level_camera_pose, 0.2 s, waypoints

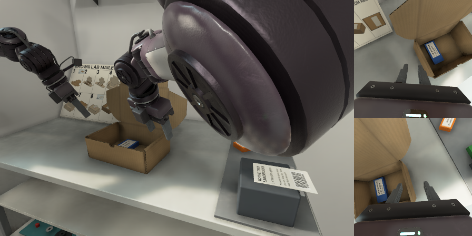R -49 221 519, 20 88 43, 79 12 -61, 57. L -320 208 652, 41 87 28, 58 0 -82, 26. Base. Camera 1123, 0 33 94, 100 0 0
R488555380520588543579512439057 L420552413541587528558500418026 B500500500

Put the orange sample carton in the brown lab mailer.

R499554373520589542568518429057
